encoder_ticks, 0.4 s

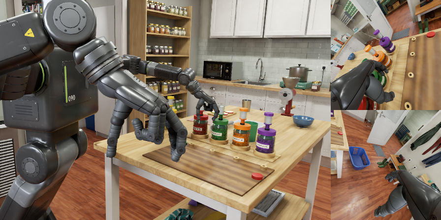R joints 69 81 -46 115 85 -76 18, 415 -363 316, 0 0 -100, 97 26 0, 91, tips 15 -6 124, 24 100 125, 6 100 125, -10 41 66, -21 39 60. L joints 87 90 -95 100 70 -49 31, 433 530 166, 0 0 -100, -97 -23 0, 56, tips 15 -11 124, 24 -82 125, 6 -82 125, -10 -40 66, -22 -39 59. Torso joints 386. Base. Camera 551 -765 480, -24 95 -21, 97 25 3
2829,2973,1520,3358,3020,1178,2255,91,15,-6,124,24,100,125,6,100,125,-10,41,66,-21,39,60,3039,3071,962,3182,2847,1495,2400,56,15,-11,124,24,-82,125,6,-82,125,-10,-40,66,-22,-39,59,386,0,0,2048

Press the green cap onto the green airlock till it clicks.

2831,2973,1521,3357,3020,1175,2256,91,15,-6,125,24,100,125,6,100,125,-10,41,66,-21,39,60,2949,3187,874,3284,2656,1617,2630,56,15,-11,124,24,-82,125,6,-82,125,-10,-40,66,-21,-39,59,385,0,0,2048
